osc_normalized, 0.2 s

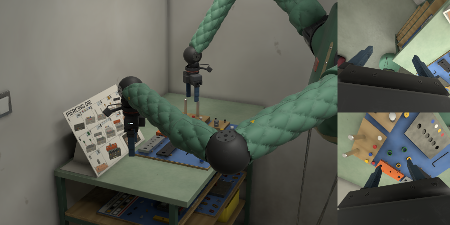R 575 -592 194, -1 0 -100, -44 90 1, 70. L 814 90 247, 0 0 -100, 0 -100 0, 110. Base. Camera 682 1642 960, 0 -94 -35, -100 0 0

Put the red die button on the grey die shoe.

[0.172, -0.166, -0.169, 0.010, -0.005, 0.322, -0.03, 0.003, 0.006, -0.003, 0.000, 0.000, 0.000, -1.00, 0.000, 0.000, 0.000]
